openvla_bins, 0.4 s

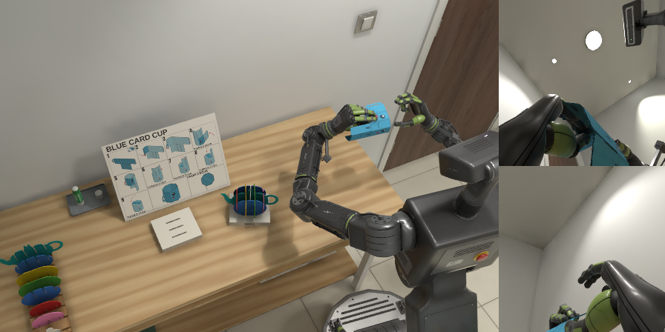R 509 -181 1772, -95 15 -26, -4 -91 -42, 63, tips 15 8 125, 24 85 125, 6 86 125, -10 40 66, -21 39 59. L 422 -165 1781, 99 -14 3, 4 46 89, 0, tips 15 -41 124, 23 -51 126, 7 -52 124, -10 -42 56, -22 -42 51. Base. Camera 1643, 3 -62 -79

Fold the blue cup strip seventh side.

129 123 129 37 149 101 166 128 128 128 128 128 128 128 128 128 128 128 128 128 128 128 128 128 128 128 128 128 0 128 128 128 128 128 128 128 128 128 128 128 128 128 128 128 128 128 128
